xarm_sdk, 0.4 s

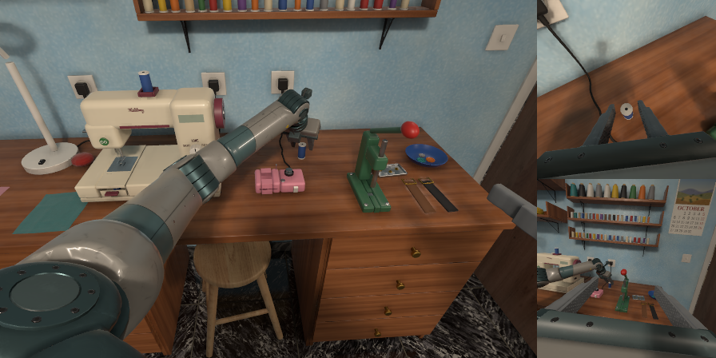R 584 -18 324, 61 79 -7, 79 -62 -5, 128. L 854 552 54, 57 23 -79, 37 -93 0, 52. Camera 121 59 573, 59 53 -61, 66 -75 0
right.set_servo_cartesian([583.7, -18.0, 324.1, -143.7, -84.8, 15.7])
right.set_gripper_position(850)
left.set_servo_cartesian([853.6, 552.1, 53.6, -179.8, -38.1, 21.5])
left.set_gripper_position(343)

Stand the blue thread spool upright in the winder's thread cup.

right.set_servo_cartesian([583.5, -17.9, 324.3, -143.1, -84.9, 15.1])
left.set_servo_cartesian([856.2, 552.8, 39.1, -179.8, -38.3, 21.5])
